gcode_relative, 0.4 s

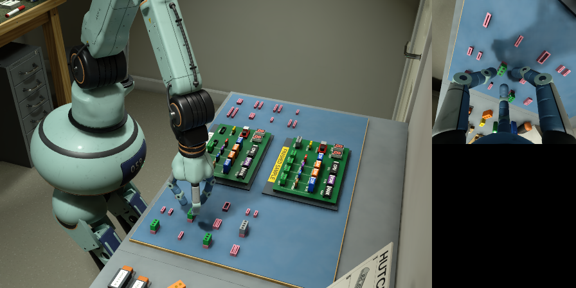R 338 -226 922, -1 0 -100, 100 0 -1, 31, tips 0 -23 146, 20 12 147, -20 12 147. Base. Camera 687 -1028 1684, -28 78 -56, 94 35 1

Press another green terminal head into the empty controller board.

G91 G1 X-0.4 Y-0.7 Z-3.9 A0.5 B0.1 C0.0 S30.8
